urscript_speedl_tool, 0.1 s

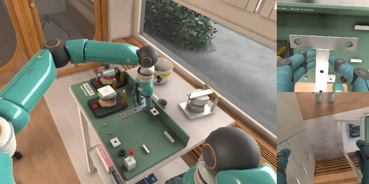R 146 472 161, 0 100 0, -41 0 91, 126, tips 0 -75 146, 12 74 147, -12 74 147. L 54 577 585, 0 100 0, 54 0 -84, 21, tips 0 18 145, 12 -19 146, -12 -19 146. Camera 1553, 5 65 76, 100 -7 0

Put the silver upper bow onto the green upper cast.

speedl(in_tool([0.000, 0.000, 0.000, 0.00, 0.00, 0.00]), a=5) # right
rq_move(0) # right
set_thumb([0.000, 0.000, 0.000]) # right
set_index([0.000, 0.000, 0.000]) # right
set_middle([0.000, 0.000, 0.000]) # right
speedl(in_tool([-0.067, -0.262, -0.078, 0.00, 0.00, 0.00]), a=5) # left
rq_move(243) # left
set_thumb([0.000, 0.000, 0.000]) # left
set_index([0.000, 0.000, 0.000]) # left
set_middle([0.000, 0.000, 0.000]) # left
